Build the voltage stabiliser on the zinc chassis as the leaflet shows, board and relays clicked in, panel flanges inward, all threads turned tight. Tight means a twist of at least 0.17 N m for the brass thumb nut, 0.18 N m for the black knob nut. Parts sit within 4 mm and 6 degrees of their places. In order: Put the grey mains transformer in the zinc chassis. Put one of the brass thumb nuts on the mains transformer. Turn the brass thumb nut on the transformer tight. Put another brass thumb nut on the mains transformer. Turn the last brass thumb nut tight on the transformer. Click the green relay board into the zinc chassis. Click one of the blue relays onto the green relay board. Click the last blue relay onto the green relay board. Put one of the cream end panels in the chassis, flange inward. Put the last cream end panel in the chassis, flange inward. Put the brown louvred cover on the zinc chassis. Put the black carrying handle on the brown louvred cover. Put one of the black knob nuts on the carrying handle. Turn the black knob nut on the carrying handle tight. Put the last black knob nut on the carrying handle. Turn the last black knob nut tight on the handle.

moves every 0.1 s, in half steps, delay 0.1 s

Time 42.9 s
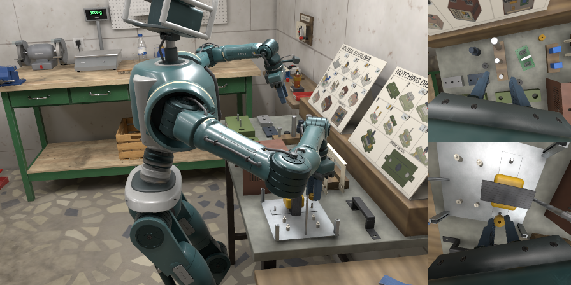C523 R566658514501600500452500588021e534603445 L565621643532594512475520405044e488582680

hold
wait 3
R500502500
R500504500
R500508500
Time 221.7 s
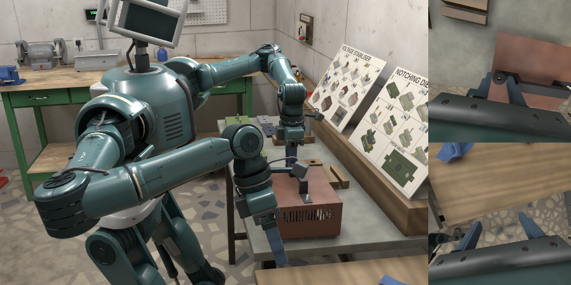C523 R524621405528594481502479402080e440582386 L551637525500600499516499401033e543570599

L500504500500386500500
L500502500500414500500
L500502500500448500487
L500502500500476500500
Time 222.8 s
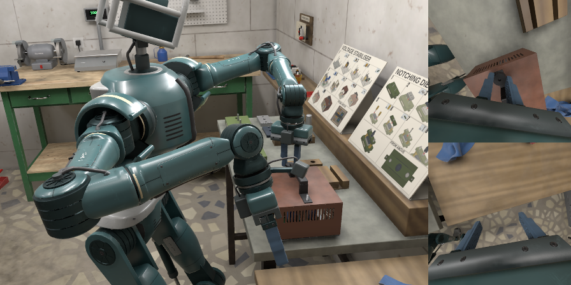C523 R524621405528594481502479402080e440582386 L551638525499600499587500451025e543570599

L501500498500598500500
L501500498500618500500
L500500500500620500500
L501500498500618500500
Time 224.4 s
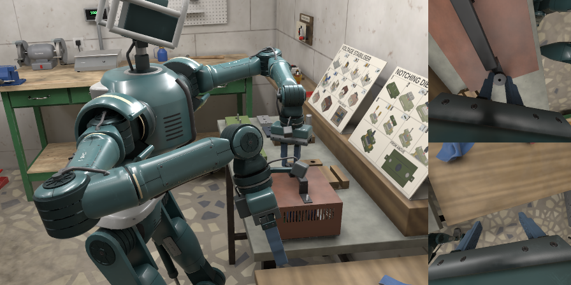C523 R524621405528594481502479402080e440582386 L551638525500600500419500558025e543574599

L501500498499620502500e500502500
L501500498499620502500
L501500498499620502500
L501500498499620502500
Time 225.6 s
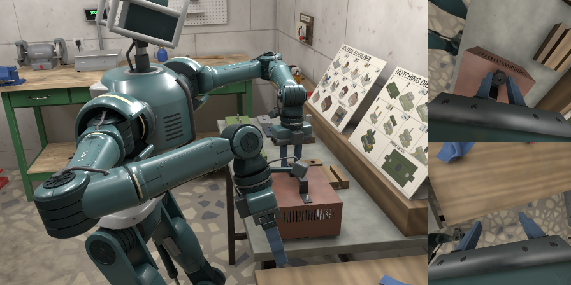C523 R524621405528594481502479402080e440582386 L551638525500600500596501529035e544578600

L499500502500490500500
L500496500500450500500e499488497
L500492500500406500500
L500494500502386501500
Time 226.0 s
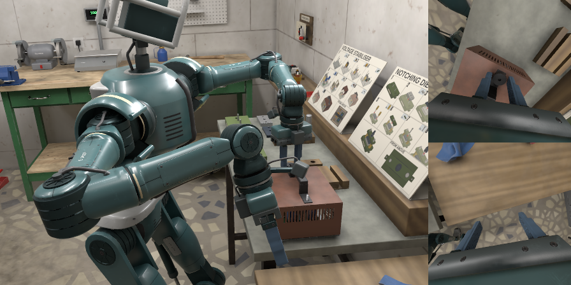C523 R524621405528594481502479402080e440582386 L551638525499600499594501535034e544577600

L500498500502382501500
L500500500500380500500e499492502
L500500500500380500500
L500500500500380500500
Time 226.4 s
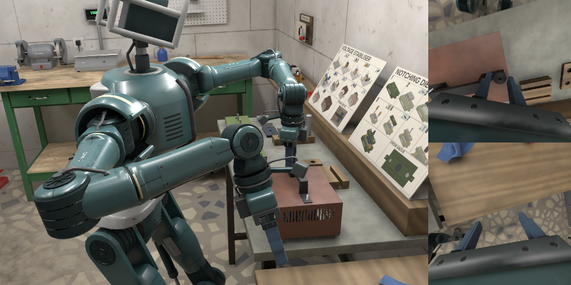C523 R524621405528594481502479402080e440582386 L551637525499600500526500597034e543576600

L500500500500380500500
L500500500500382500500e499492497
L500500500500380500500
L500500500500380500500
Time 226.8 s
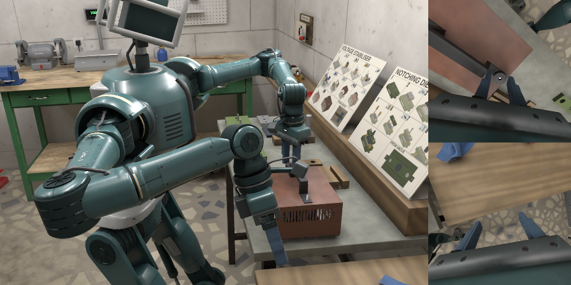C523 R524621405528594481502479402080e440582386 L551637525499600499450500587034e543574600

L500500500500382500500
L500500500502380501500e499486497
L500500500502380501500
L500500500501382498500
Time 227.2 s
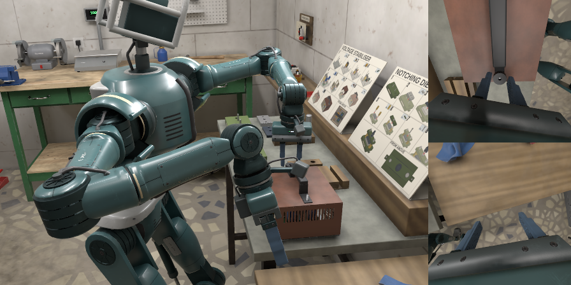C523 R524621405528594481502479402080e440582386 L551637525499600499401499516034e543573599

L500500500501382498500
L500500500500380500500
L500500500500380500500e499490497
L500500500500380500500
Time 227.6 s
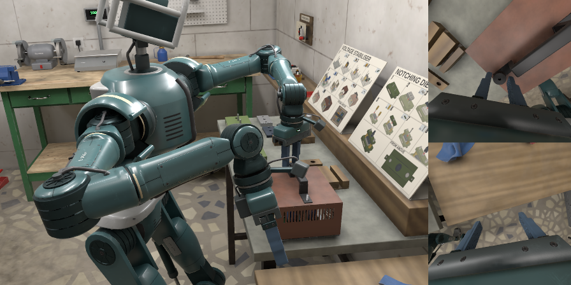C523 R524621405528594481502479402080e440582386 L551637525500600500425499434034e543572599

L500500500500380500500
L500502500502380501500
L500504500502382501500e500492496
L500504500500382500500
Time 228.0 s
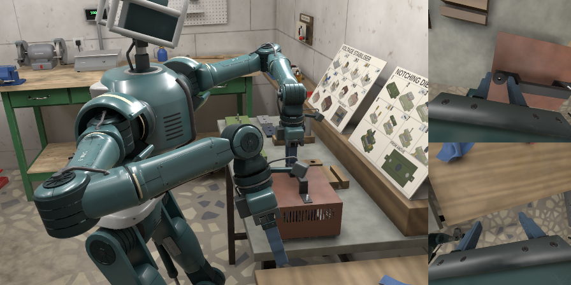C523 R524621405529594481502479402080e440581386 L551637525499600500516500401034e543571599

L500504500500386500500
L499504502500414500500e498492499
L500502500500448500486
L500500500500476500500
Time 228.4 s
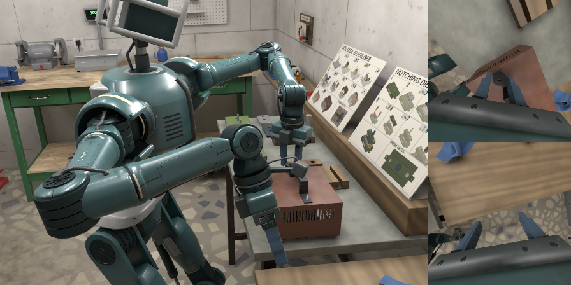C523 R524621405528594481502479402080e440582386 L551638525499600499578500438034e543569599

L500500500
hold
hold
L500500500500500500494
hold
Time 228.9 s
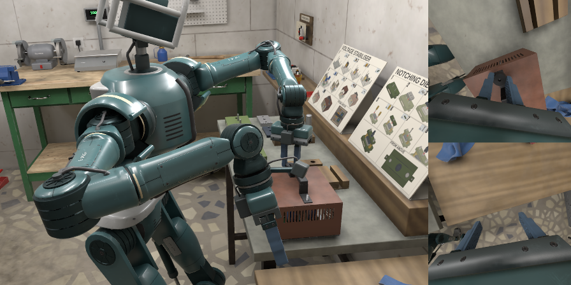C523 R524621405528594481502479402080e440582386 L551638525499600499587500451025e543568599

hold
L501500498500550500500
L501500498500600500500
L501500498500618500500
L500500500500618500500e501502498
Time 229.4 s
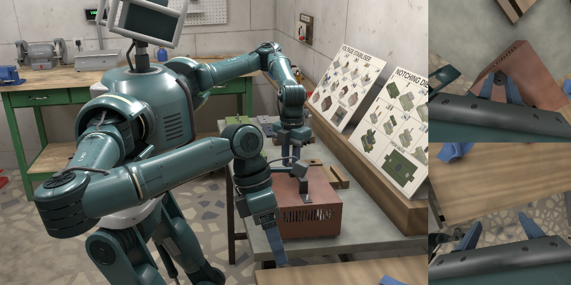C523 R524621405528594481502479402080e440582386 L551638525499600500556500417025e543570599

L500500500500620500500
L501500498500620500500
L501500498500618500500
L501500498499620502500
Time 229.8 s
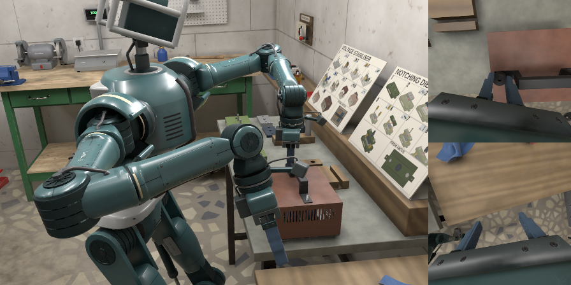C523 R524621405529594481502479402080e440581386 L551638525499600500471500404025e543571599

L501500498499620502500e500504504
L501500498497620501500
L501500498497618501500
L501500498497618501500
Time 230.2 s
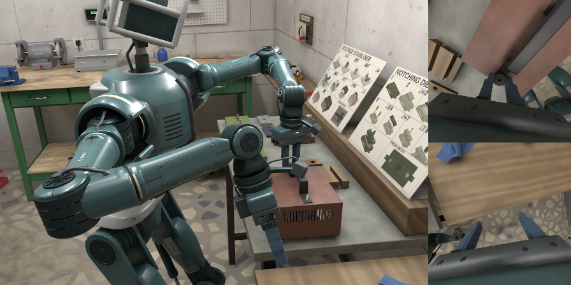C523 R524621405528594481502479402080e440582386 L551638525500600500407500463025e543572599

L501500498499620502500e500500500
L501500498499620502500
L501500498499620502500
L501500498499620502500
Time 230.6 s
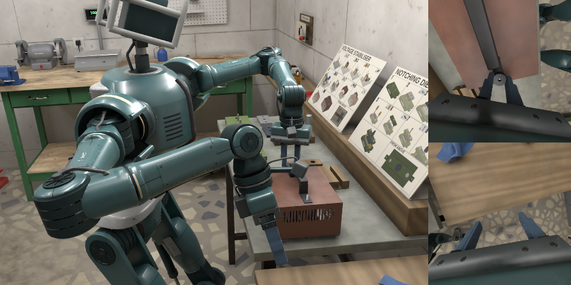C523 R524621405528594481502479402080e440582386 L551638525500600500413500549025e543573599

L501500498499618502500
L501500498499618502500e500502500
L501500498499620502500
L501500498499620502500
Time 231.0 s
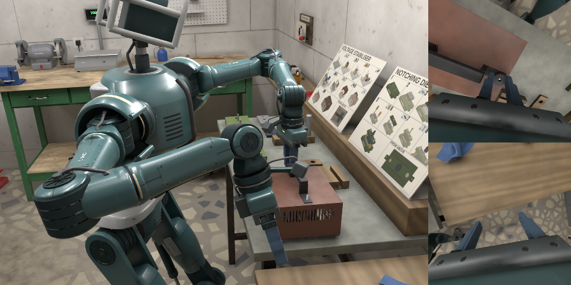C523 R524621405528594481502479402080e440582386 L551638525500600500482500598025e543575599

L501500498499620502500
L501500498500620500500e501502498
L501500498498620499500
L501500498499612502500
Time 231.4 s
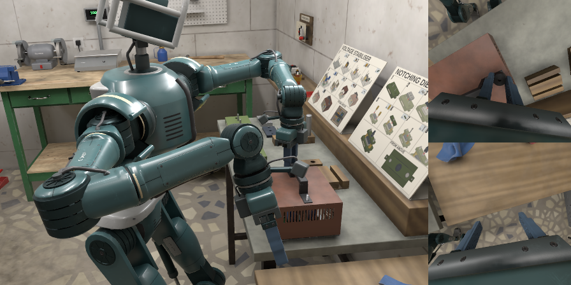C523 R524621405529594481502479402080e440582386 L551638525500600500566500575025e544576599

L501500498499584502500
L501500498497552501510
L501500498498526499509
L500500500500508500500
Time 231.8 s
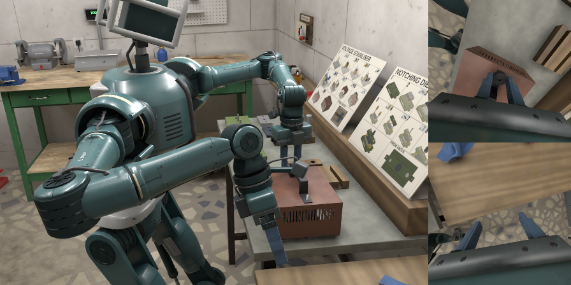C523 R524621405529594481502479402080e440582386 L551638525500600500595500532030e544577600

hold
L500500500499492502500e499494502
L500496500500450500500e499490502
L500492500500406500500
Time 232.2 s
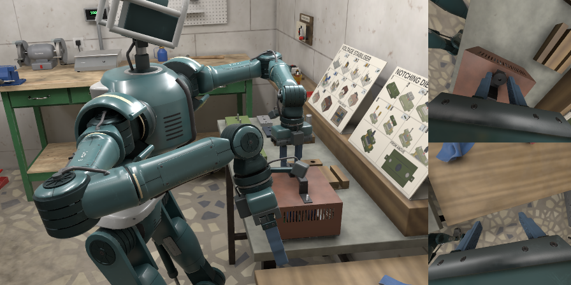C523 R524621405528594481502479402080e440581386 L551638525499600499594501535034e544577600

L500494500500390500500
L500498500500388500500e499490497
L500500500500388500500
L500500500500390500500
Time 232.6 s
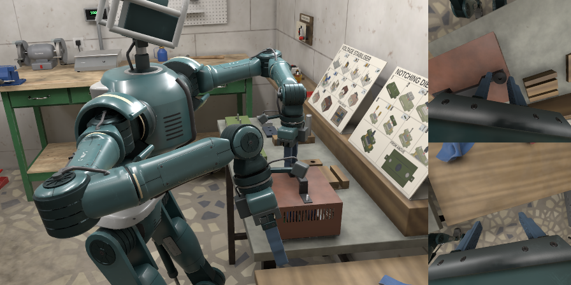C523 R524621405528594481502479402080e440581386 L551637525500600499539501592034e543575600

L500500500500390500500
L500500500502390501500
L500500500500390500500e499490497
L500500500500388500500
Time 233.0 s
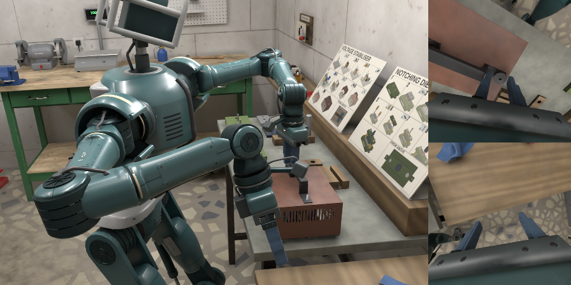C523 R524621405528594481502479402080e440582386 L551637525499600500459500591034e543575599

L499500502500390500500
L499500502500390500500
L500500500500390500500e499490497
L501500498500388500500
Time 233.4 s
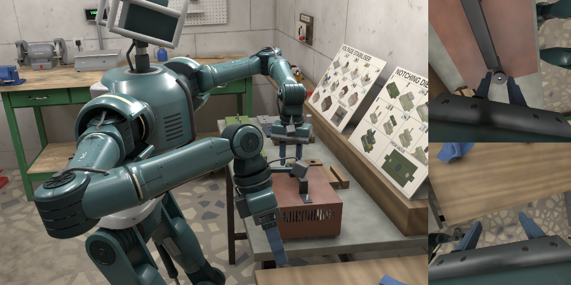C523 R524621405528594481502479402080e440582386 L551637525499600500409500542034e543574600

L500500500500388500500
L500500500500390500500
L500500500500390500500
L500500500502390501500e499488497
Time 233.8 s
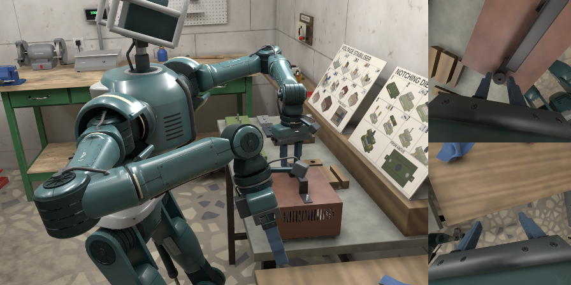C523 R524621405528594481502479402080e440582386 L551637525499600499412499452034e543572599

L500500500502390501500
L500500500501390498500
L500502500501388498500
L500504500500384500500e499492497
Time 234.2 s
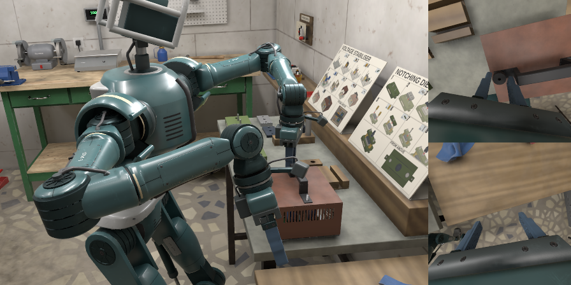C523 R524621405528594481502479402080e440582386 L551637525500600500476500403034e543570599

L500504500500380500500
L500504500500384500500
L500504500502414501500
L500502500500448500486
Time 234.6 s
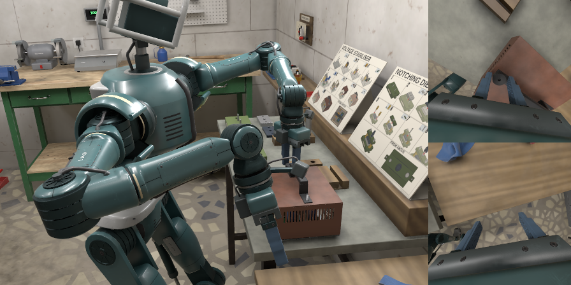C523 R524621405528594481502479402080e440582386 L551638525500600499550500413034e543569599

L500500500500476500500
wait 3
L500500500500500500492
hold
hold
L500500500500546500500e500496496
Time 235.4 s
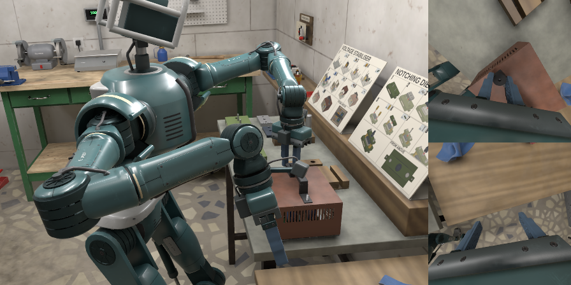C523 R524621405528594481502479402080e440582386 L551638525499600500569500428027e543569599

L501500498500594500500
L501500498500612500500
L501500498500612500500
L500500500499612502500
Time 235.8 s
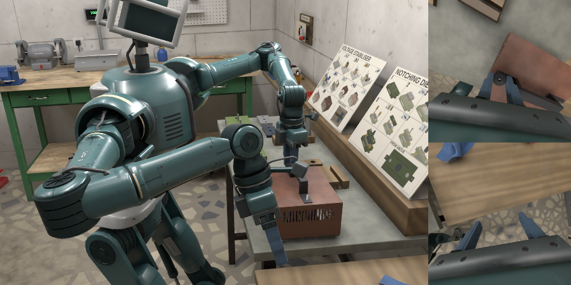C523 R524621405529594481502479402080e440582386 L551638525500600500531500405027e543570599

L500500500499612502500e500502500
L501500498500612500500
L501500498498614499500
L501500498497614501500
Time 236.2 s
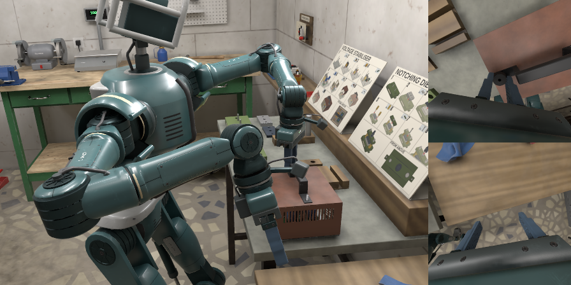C523 R524621405528594481502479402080e440582386 L551638525499600500442500419027e543571599

L501500498499608502500
L501500498499584502500
L500500500500500500500
hold
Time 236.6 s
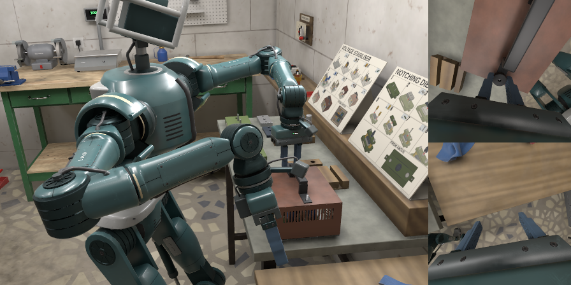C523 R524621405528594481502479402080e440582386 L551638525499600500402499479027e543573599

hold
hold
hold
L499500502500498500510
L499500502500500500505
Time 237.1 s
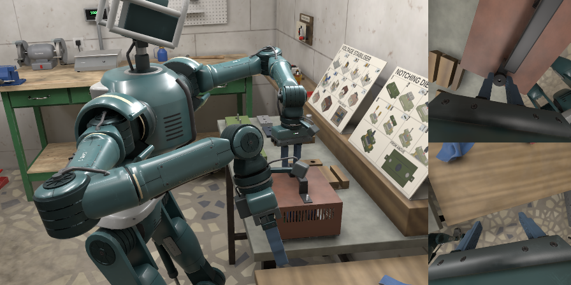C523 R524621405528594481502479402080e440582386 L551638525499600500406499467027e543573599

hold
hold
hold
L500496500
L500488500
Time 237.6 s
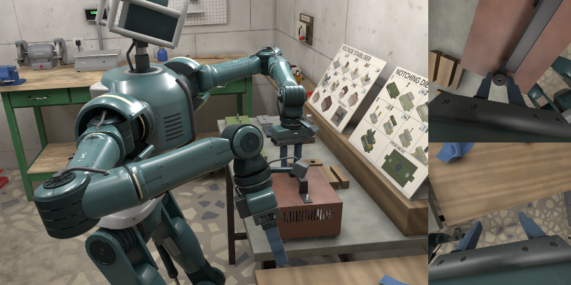C523 R524621405528594481502479402080e440582386 L551638525499600500406499467032e543573599

L501472503501498498500
L501456507501496498511
L503452524500484500500
L508458551500470500500
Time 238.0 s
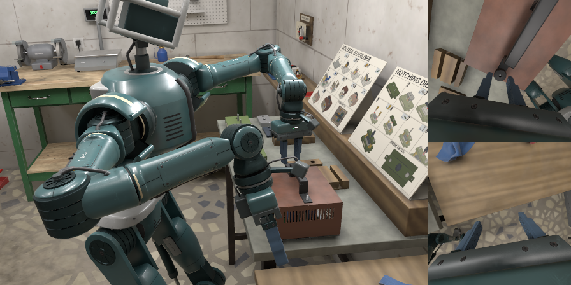C523 R524621405528594481502479402080e440582386 L551633525500600500406500466035e543571600

L511470580500454500500e462486570
L513484603500440500500
L514496613500432500500
L515500615500430500500
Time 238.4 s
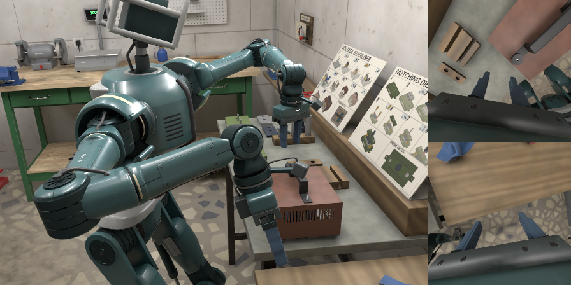C523 R524621405528594481502479402080e440582386 L553626541500600500422500437043e535569615

L516500618502430501500
L516500618502430501500
L515500615500430500500
L517500616501430498500
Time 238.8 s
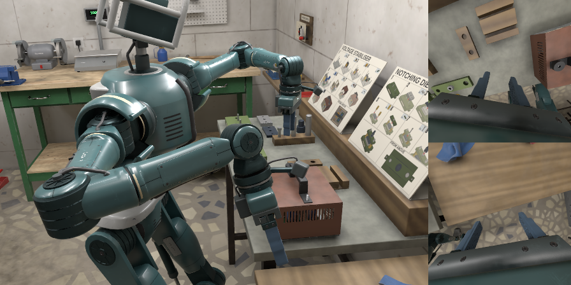C523 R524621405529594481502479402080e440582386 L557626567500600500465500406043e520575633

L519500617503432499500
L517500616502432501500
L517500616500430500500
L517498616501430498500
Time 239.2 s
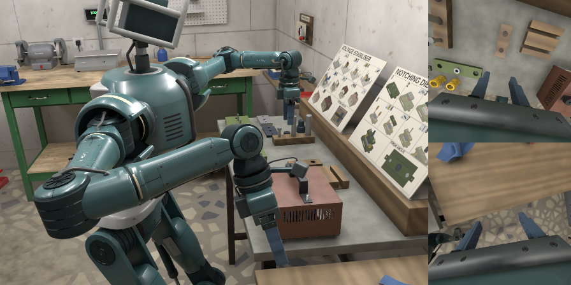C523 R524621405529594481502479402080e440582386 L560626593500600500517500401043e505581643

L517500616503430499500
L517500616502432501500
L519500617500432500500
L519498617501432498500
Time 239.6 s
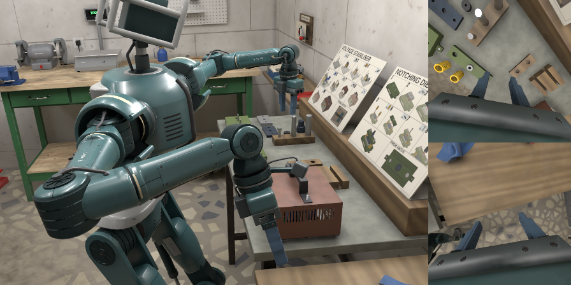C523 R524621405529594481502479402080e440582386 L564626619500600500564500423043e495584647

L517500616503430499500
L517500616502430501500
L518508615500434500500
L517520607501438498500
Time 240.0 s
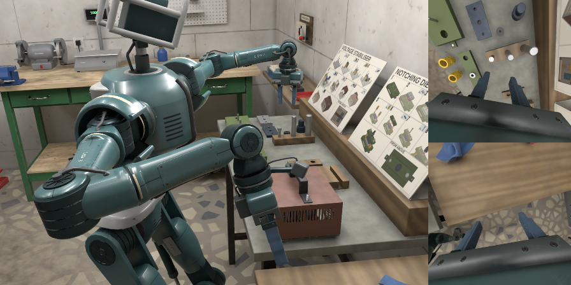C523 R524621405529594481502479402080e440582386 L567626644500600500594500466043e493585647

L516540587503448499500
L513564563503462499500
L510582539503476499500
L506592519501490498500
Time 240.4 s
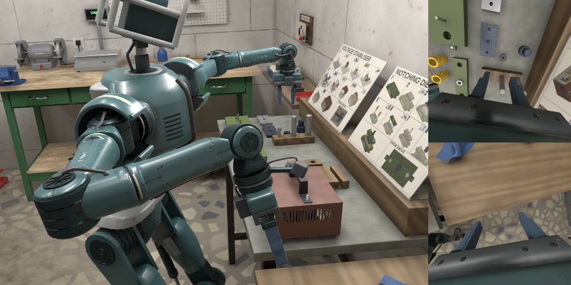C523 R524621405529594481502479402080e440582386 L569634664500600500600500505043e496584646

L504590506500498500500
L502580501500500500500
L501558498
L498536499
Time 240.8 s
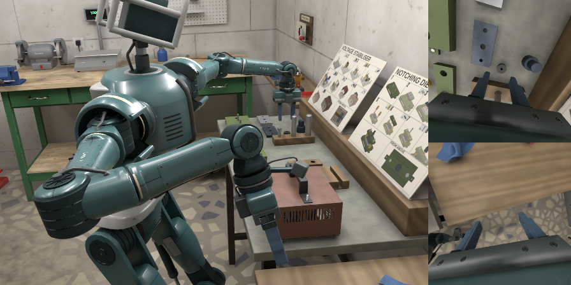C523 R524621405528594481502479402080e440582386 L570653666500600500599500510043e499585645

L500518500
hold
hold
hold
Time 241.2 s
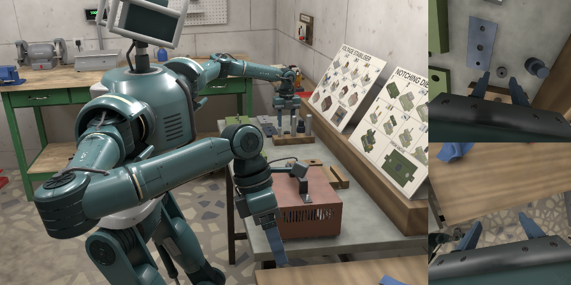C523 R524621405528594481502479402080e440582386 L570658667500600500599500510043e500586645

hold
L505508498
L512520499
L509534500
L504540500498500499500
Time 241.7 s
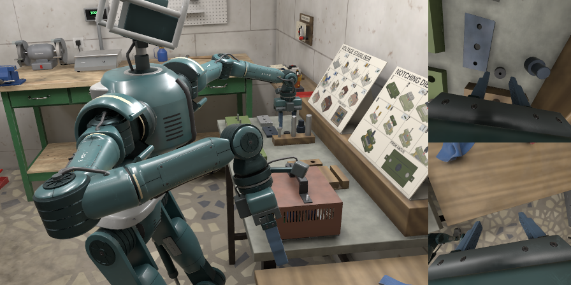C523 R524621405528594481502479402080e440582386 L572661666500600500599500510043e502586644

L500534500
L498524499
L500512500
hold
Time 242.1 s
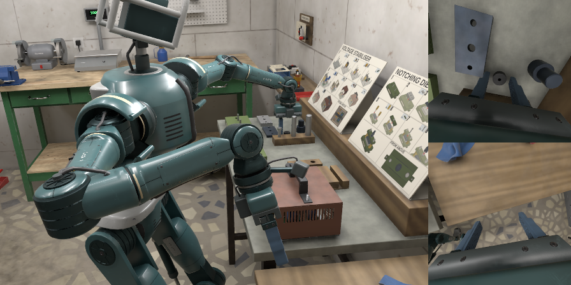C523 R524621405528594481502479402080e440582386 L572668666500600500599500510043e505587643

hold
L500500500500500500478
hold
hold
hold
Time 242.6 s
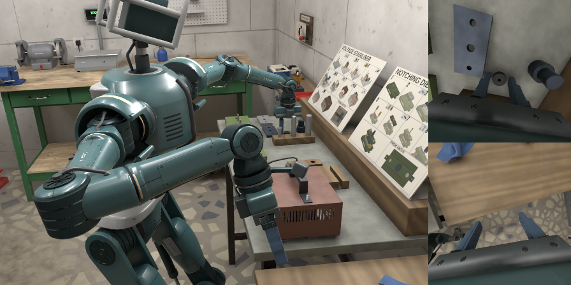C523 R524621405528594481502479402080e440582386 L572668666500600500599500510038e505587643

hold
hold
L500500500500500500493
L500500500500500500504
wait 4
L500480500
L500458500
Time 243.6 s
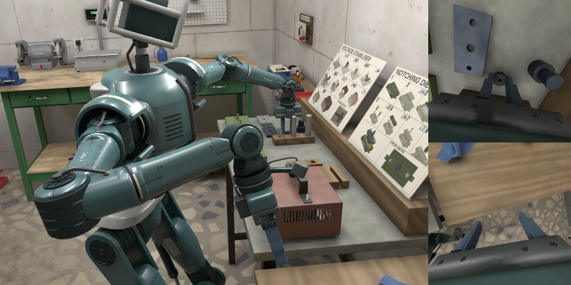C523 R524621405528594481502479402080e440582386 L572668666500600500599500510026e505587643

L500428500
L500402500
L501386498
L499382493
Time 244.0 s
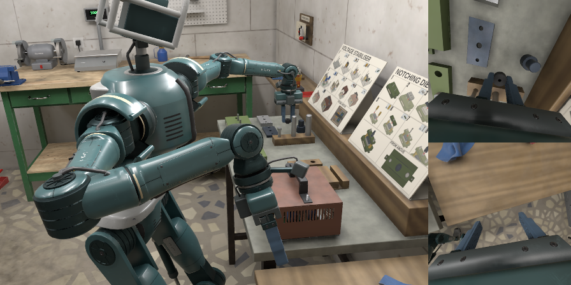C523 R524621405528594481502479402080e440582386 L572650666501600500599499510026e501585645

L498390474502504501500
L494404454
L493430425499506502500
L490456401499510502500
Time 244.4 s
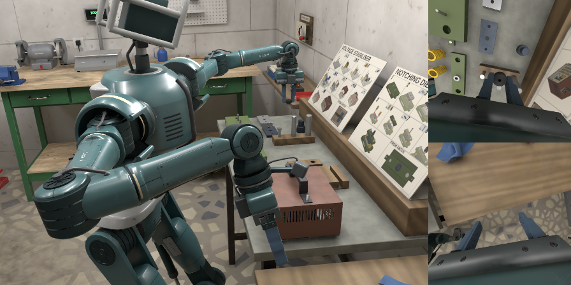C523 R524621405528594481502479402080e440582386 L571628659501600500600499508026e498584646

L488480386499512502500
L487494379499510502500
L487502376497510501500
L486504374497512501500
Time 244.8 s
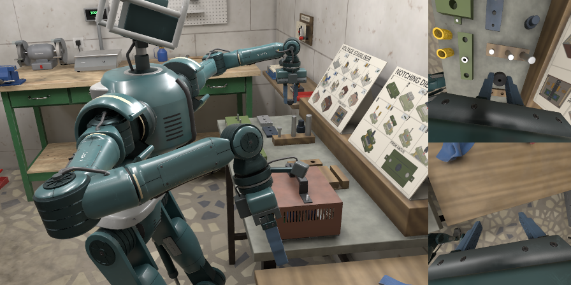C523 R524621405528594481502479402080e440582386 L569623635500600501600500500026e496584646

L488504375498512499500
L488502375498512499500
L487502376499512502500
Re499500502 L487502376499510502500e550486476
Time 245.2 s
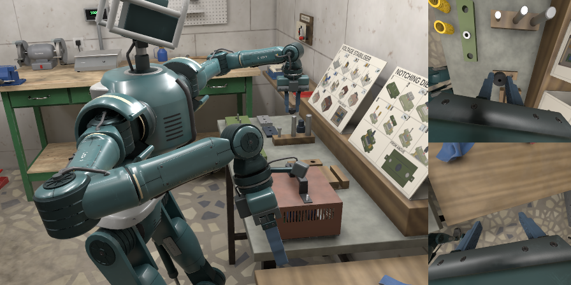C523 R524621405528594481502479402080e440582386 L566624608501600500600499491026e500583645

L488500377499510502500e556482470
L487500379497512501500e559478463
L487502381497512501500e566484455
L487500379498510499500e570486446
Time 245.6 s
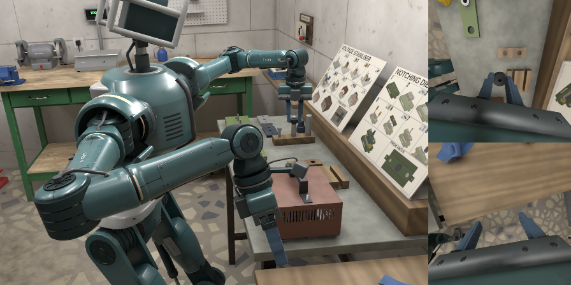C523 R524621405528594481502479402080e440582386 L564624581500600500599500483026e512580638

L487500379500510500500e572484438
L489500380500512500500e571484431
L487500379498512499500e568482420
L487500379498510499500
